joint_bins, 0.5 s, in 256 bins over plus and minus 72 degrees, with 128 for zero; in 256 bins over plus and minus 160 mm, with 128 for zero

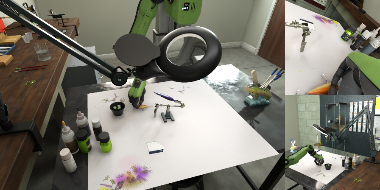R joints -4 27 111 -81 48, 446 -343 13, 0 0 -100, 77 -64 0, 0, tips 18 38 106, 19 54 107, 7 45 65, -10 42 58. Torso joints 681. Camera 1137 -438 582, -80 13 -58, 18 98 -3

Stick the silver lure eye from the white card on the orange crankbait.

128 128 128 128 128 0 128 125 130 127 131 130 128 128 128 128 128 128 128
